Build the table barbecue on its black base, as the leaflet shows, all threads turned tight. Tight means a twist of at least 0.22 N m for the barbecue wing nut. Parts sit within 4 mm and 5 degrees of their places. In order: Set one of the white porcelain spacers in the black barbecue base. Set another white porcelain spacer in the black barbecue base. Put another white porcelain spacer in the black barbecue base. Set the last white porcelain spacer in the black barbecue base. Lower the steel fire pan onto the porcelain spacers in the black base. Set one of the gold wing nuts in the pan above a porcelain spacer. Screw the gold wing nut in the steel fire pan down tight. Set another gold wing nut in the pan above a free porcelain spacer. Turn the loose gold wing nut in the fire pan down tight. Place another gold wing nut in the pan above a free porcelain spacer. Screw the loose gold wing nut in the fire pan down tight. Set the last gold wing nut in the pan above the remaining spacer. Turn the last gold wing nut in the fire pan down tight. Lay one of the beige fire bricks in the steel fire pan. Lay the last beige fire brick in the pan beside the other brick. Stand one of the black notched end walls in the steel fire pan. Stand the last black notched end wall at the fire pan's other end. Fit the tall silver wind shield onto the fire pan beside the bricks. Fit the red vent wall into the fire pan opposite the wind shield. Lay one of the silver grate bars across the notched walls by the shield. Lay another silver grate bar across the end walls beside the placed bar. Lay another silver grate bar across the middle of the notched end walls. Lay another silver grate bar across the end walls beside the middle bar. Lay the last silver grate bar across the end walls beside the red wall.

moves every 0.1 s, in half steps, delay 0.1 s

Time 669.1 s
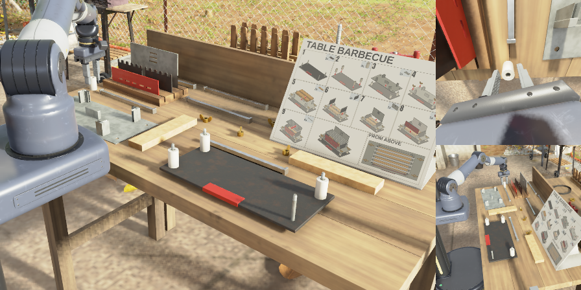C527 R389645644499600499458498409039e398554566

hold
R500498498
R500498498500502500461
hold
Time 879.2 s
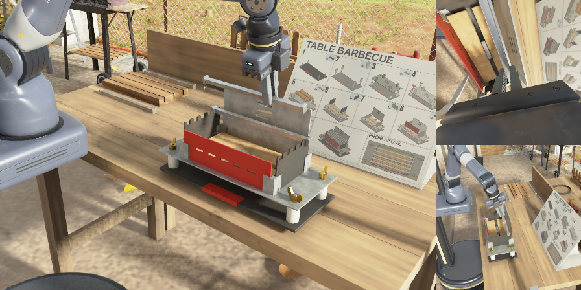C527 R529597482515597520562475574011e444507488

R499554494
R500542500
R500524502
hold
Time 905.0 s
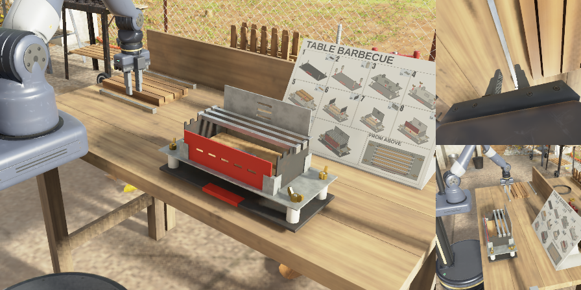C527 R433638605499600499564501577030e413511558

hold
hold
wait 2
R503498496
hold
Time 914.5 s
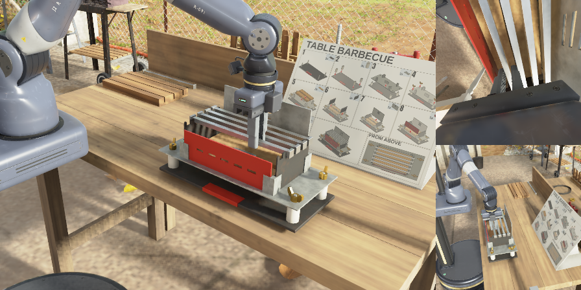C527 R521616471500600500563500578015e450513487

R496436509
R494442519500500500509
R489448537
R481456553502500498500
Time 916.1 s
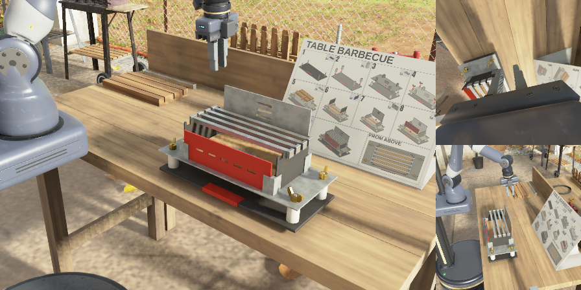C527 R500595541503600504563495578024e426496514

R465516617
R463518619504502499500
R465520617
R467522616502500498500
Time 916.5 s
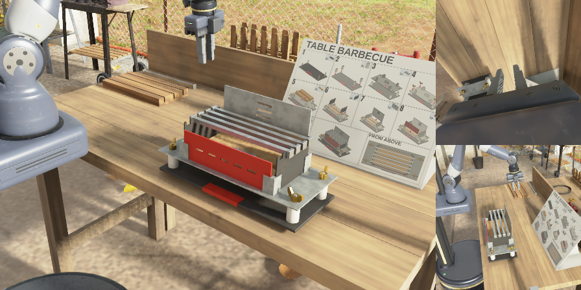C527 R491599567504600506563493577024e426498525

R465524615502500498500
R465524617504500499500
R465524615504500499500
R465526615504500499500
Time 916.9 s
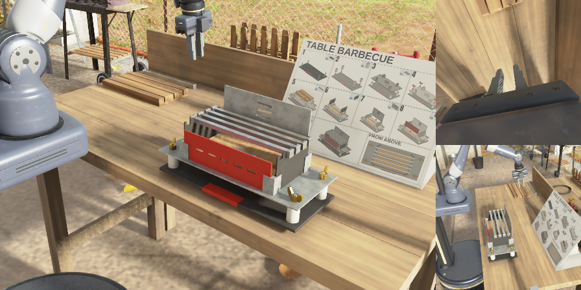C527 R483604593505600507564491577024e427504538

R466528614
R466530614503500496500
R465534615505500497500
R468536614
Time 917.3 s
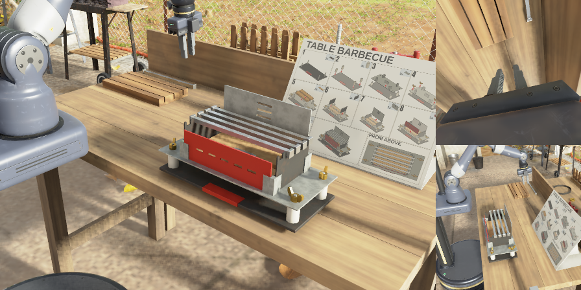C527 R475611619507599508564489577024e426513553

R468538610
R466542610502500498500
R470548604505500497500
R471552598
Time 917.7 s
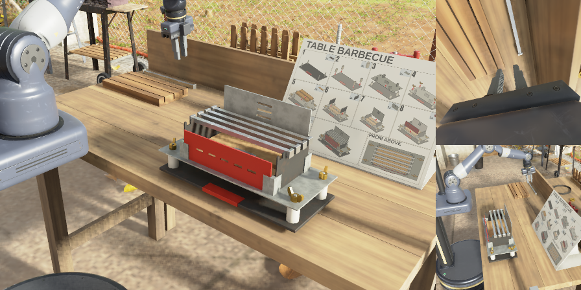C527 R467620644508599509564488576024e425529569

R477552577
R485552554
R495546527
R500538508
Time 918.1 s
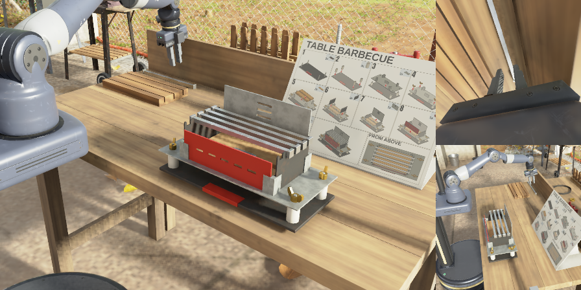C527 R462632662509599511563486576024e424551581

R500520500
hold
hold
hold
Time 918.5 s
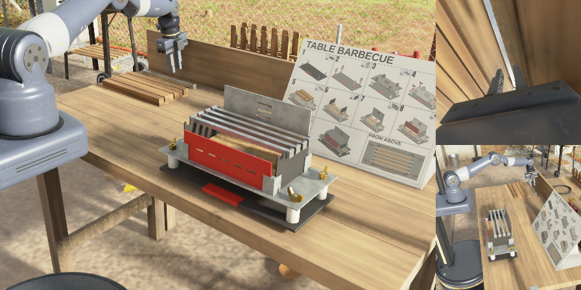C527 R462638663509599511563486576024e424555582

hold
hold
R503498496
R503498494
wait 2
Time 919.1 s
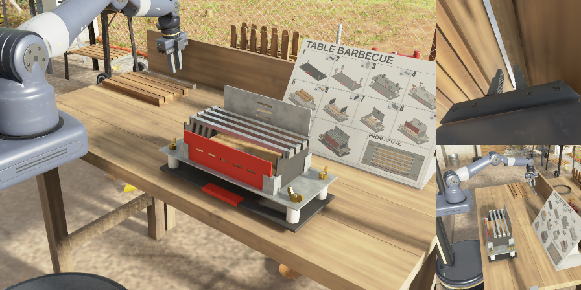C527 R462638663509599511563486576024e424555582

hold
R500514498
R503530496
R504540499
R504538501
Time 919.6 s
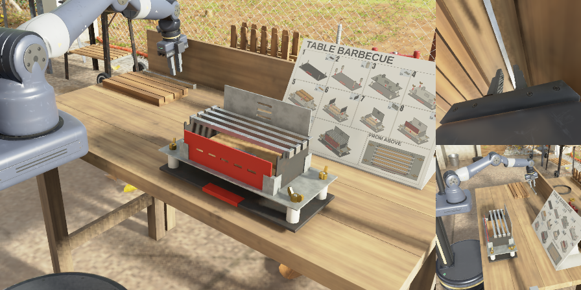C527 R462641663509599511563486576024e424557582

R504536501
R504526501
R502514498
hold
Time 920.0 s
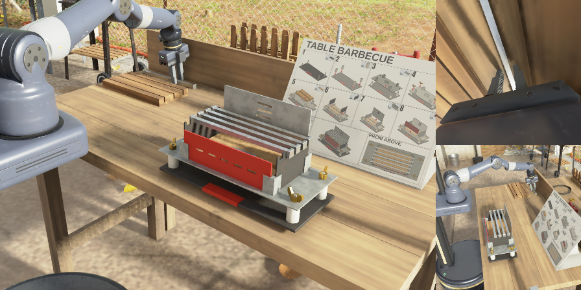C527 R463649664509599511563486576024e425563583

hold
R498496498502500500476
hold
R500498498
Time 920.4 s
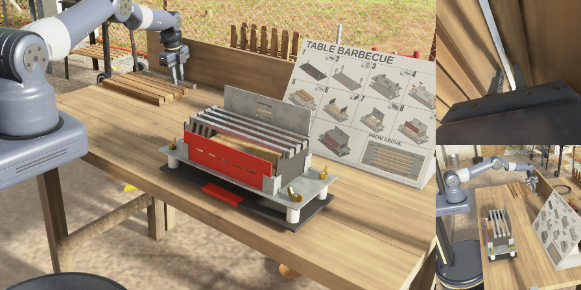C527 R463650664509599512563486576022e425563583

hold
hold
hold
R499474496
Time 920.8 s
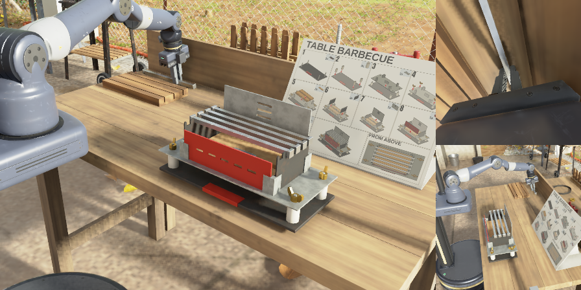C527 R463649664509599512563485576011e425563583

R499446496
R498416498
R498404498500500500500
R501406496
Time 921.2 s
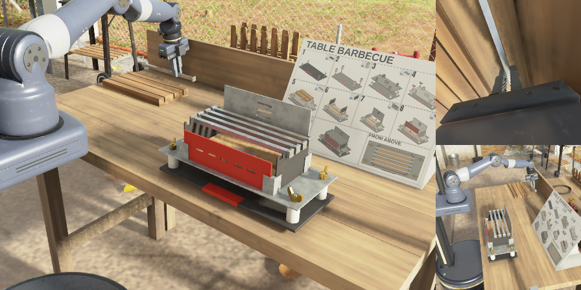C527 R463640663509599512563485576011e425556582

R502418490500502500500
R505430474502512500500
R507442454504522503500
R511448431505532505500
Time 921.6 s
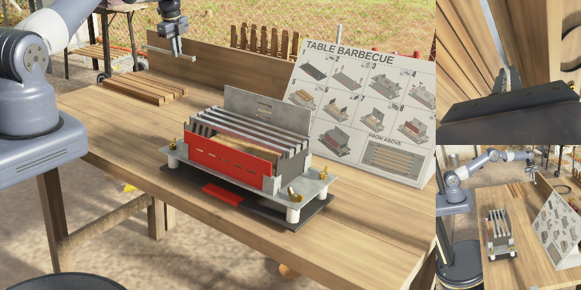C527 R463622661510599511566485574011e423545579

R515448413507540505500
R518450398507548505500
R520452386507554507500
R521456382509556508500
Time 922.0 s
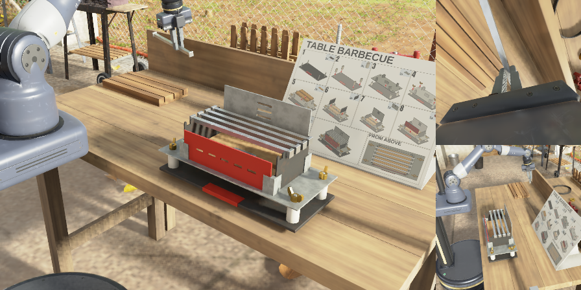C527 R467611644510599513585485550011e423523566

R521460380509556508500
R520462376507556507500
R522466378507556507500
R522470378509558508500
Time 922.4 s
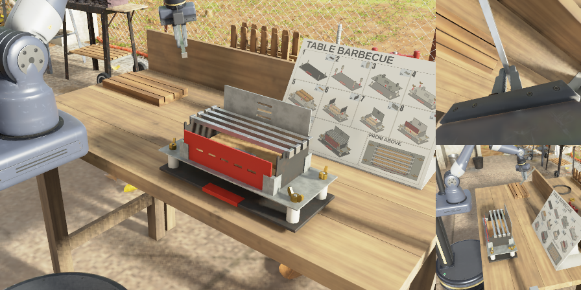C527 R472603617511598514599488508011e421506547

R522472376509560508500
R522472376509558508500
R522474376509558508500
R522476376509560508500
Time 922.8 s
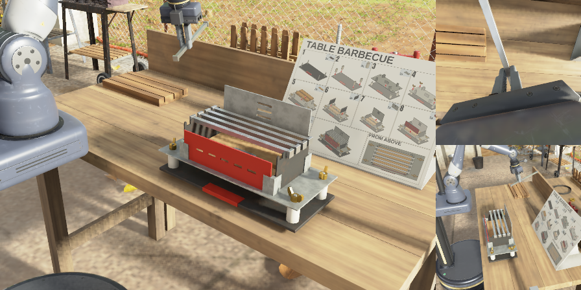C527 R477597591511598515593495463011e418496530

R522480378509558508500
R522482378509558508500
R524482376509558508500
R524484376511558508500
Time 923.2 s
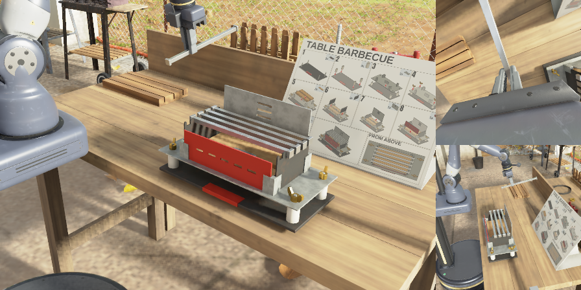C527 R482592563512598516566504425011e412491516

R524488374511558508500
R522492376509558508500
R524494374509560508500
R524496374511558508500
